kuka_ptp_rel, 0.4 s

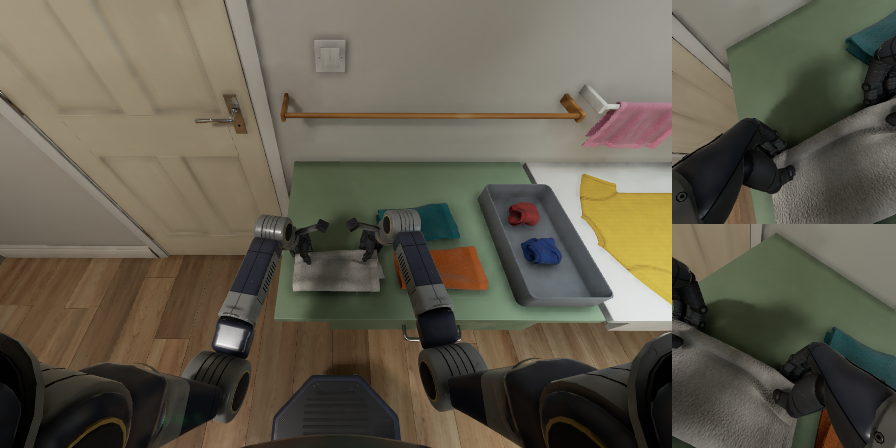R joints -11 19 2 70 7 -69 10, 500 -86 828, -31 19 -93, 95 5 -31, 10, tips 15 35 124, 21 60 125, 4 60 125, -13 60 121, -27 60 109. L joints -11 17 -1 73 4 -68 20, 492 82 828, -29 -22 -93, -95 -6 31, 11, tips 15 -34 124, 21 -60 125, 4 -60 125, -13 -60 122, -28 -61 109. Torso joints 708. Base. Head 0 55. Camera 105 0 1559, 57 0 -82, 0 -100 0

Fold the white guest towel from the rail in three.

R: PTP_REL {A1 -0.23, A2 -3.80, A3 -0.25, A4 3.14, A5 -0.17, A6 7.20, A7 -0.85}
R: GRIP(26.1)
R: SET_thumb({thumb_x -0.7, thumb_y -6.7, thumb_z -0.1})
R: SET_index({index_x -0.1, index_y 4.7, index_z 0.2})
R: SET_middle({middle_x 0.0, middle_y 4.3, middle_z 0.0})
R: SET_ring({ring_x 0.0, ring_y 5.5, ring_z -0.3})
R: SET_little({little_x -0.2, little_y 6.3, little_z 0.0})
L: PTP_REL {A1 -0.38, A2 -3.68, A3 -0.43, A4 2.79, A5 -1.73, A6 7.37, A7 0.39}
L: GRIP(23.5)
L: SET_thumb({thumb_x -0.1, thumb_y 4.1, thumb_z 0.2})
L: SET_index({index_x 0.0, index_y -5.0, index_z 0.3})
L: SET_middle({middle_x 0.0, middle_y -4.7, middle_z 0.3})
L: SET_ring({ring_x 0.0, ring_y -5.7, ring_z -0.2})
L: SET_little({little_x 0.4, little_y -4.9, little_z 0.0})
